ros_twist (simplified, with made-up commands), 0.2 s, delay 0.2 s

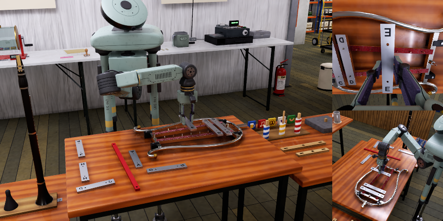R 486 277 107, 0 -1 -100, 21 -98 1, 29. Base. Camera 1964 75 719, -93 6 -35, 8 100 -2

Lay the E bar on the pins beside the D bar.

twist: {linear: {x: -0.080, y: 0.158, z: -0.044}, angular: {x: 0.00, y: 0.00, z: 0.00}}
gripper: {position: 0.018}
cmd_vel: {linear: {x: 0.000, y: 0.000}, angular: {z: 0.00}}
